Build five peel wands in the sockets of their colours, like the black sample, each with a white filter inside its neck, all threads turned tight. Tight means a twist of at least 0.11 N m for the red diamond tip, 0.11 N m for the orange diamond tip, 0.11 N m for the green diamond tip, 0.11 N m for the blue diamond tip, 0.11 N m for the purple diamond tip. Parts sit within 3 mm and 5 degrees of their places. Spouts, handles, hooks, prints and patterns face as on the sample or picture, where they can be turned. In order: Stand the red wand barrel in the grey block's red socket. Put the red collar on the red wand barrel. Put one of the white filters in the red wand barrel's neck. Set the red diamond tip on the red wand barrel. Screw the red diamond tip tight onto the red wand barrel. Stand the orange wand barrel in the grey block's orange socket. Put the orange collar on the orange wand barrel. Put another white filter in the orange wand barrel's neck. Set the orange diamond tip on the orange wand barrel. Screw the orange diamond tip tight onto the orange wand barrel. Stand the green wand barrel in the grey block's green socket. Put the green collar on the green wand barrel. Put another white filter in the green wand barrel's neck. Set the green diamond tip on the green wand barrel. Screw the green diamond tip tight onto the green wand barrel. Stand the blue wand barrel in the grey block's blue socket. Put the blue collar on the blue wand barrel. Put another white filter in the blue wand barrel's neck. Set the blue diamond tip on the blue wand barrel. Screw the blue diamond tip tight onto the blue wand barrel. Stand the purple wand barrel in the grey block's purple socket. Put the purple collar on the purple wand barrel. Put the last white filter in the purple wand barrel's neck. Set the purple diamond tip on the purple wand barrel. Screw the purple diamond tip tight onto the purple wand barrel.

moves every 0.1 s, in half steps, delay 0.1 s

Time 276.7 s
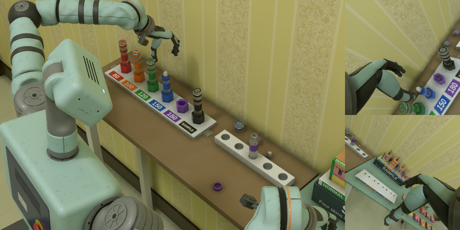C543 R552728407500600500583500556081t513490603i518589604m503590605e491726352 L484761603501600499415500448053t513494605i520428605m505428605e388715591

L535492454498464499500
L545508444497464498500
L552520439497462498500
L552528439498462496500e595488494
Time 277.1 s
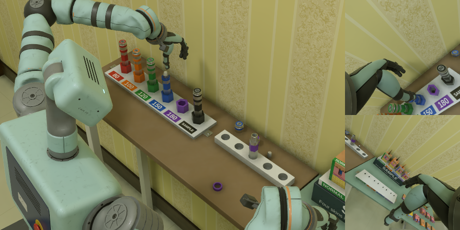C543 R552728408500600500583500556081t513490603i518589604m503590605e491726352 L493761592503600498432500426053t513494605i520428605m505428605e400712592

L552530442498464496500
L551534443500464497500
L554538446500464497500
L556538450498464496500
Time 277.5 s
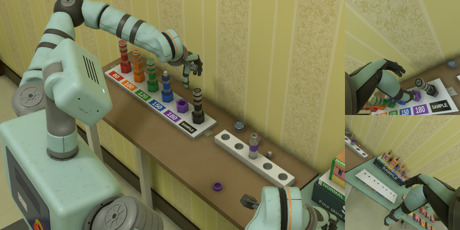C543 R552728407500600500583500556081t513490603i518589604m503590605e490726351 L505769580505600498455500411053t513494605i520428605m505428605e421711589

L557542455498464496500
L557544458498464496500
L559544465501464496500
L562544472501464496500
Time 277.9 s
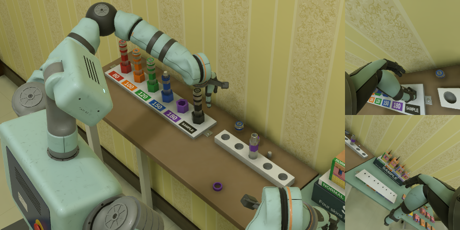C543 R552728407500600500583500556081t513490603i518589604m503590605e490726351 L518779570507600499481500402053t513494605i520428605m505428605e443712580

L563546480501464496500
L560546490501464496500
L550542500501464496500
L537534508499464494500
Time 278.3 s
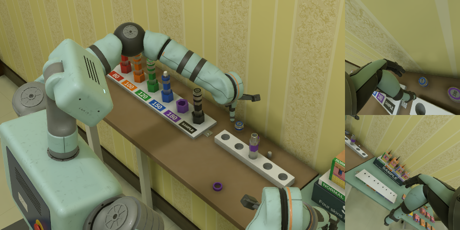C543 R552728407500600500583500556081t513490603i518589604m503590605e490726351 L532790566509600502509501400053t513494605i520428605m505428605e461720566

L522526511501470496500
L511520508501478496500
L504514505500484497500
L499508504501490498500
